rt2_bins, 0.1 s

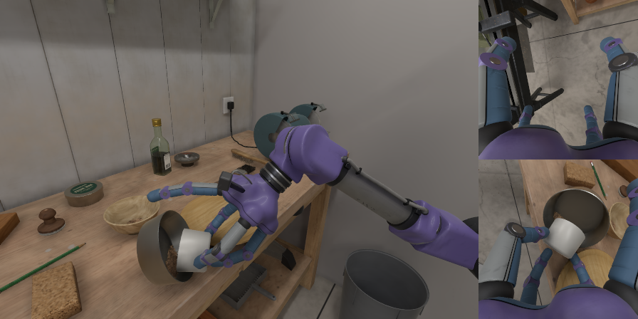R 692 -172 64, 64 28 -71, 20 -96 -21, 68, tips 0 -38 179, 140 0 161, -1 50 181, -32 0 179. L 467 413 332, 41 15 -90, 15 -98 -9, 195, tips 0 110 179, 110 0 179, 0 -110 179, -110 0 179. Camera 565 177 402, 16 -91 -38, -98 -18 1

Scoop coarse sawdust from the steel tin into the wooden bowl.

0 127 128 125 128 126 128 186 128 128 128 128 128 128 128 128 128 128 128 128 128 128 128 128 128 128 0 128 128 128 128 128 128 128 128 128 128 128 128
